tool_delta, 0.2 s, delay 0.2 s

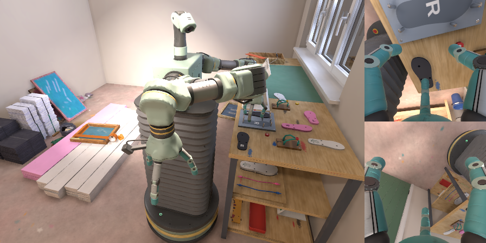R -56 431 421, 0 100 0, 30 0 96, 142, tips 0 -82 147, 71 41 147, -71 41 147. L 392 604 1054, 0 100 0, 100 0 -2, 92, tips 0 54 147, 47 -27 147, -47 -27 147. Base. Camera 709, -1 52 86, 100 3 0

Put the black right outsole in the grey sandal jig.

R500500500 L439450509501499575501t500500500i500500500m500500500 B500500500
